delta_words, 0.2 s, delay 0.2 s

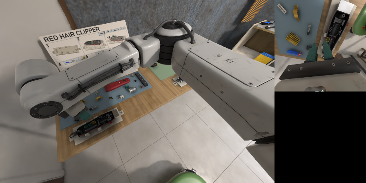R -230 386 152, 0 100 0, 82 0 -57, 23. Base. Head -28 54. Camera 1307, 0 81 58, 100 0 0

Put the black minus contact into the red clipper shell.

R right 56 away 92 ccw 33 open 6 B500500500
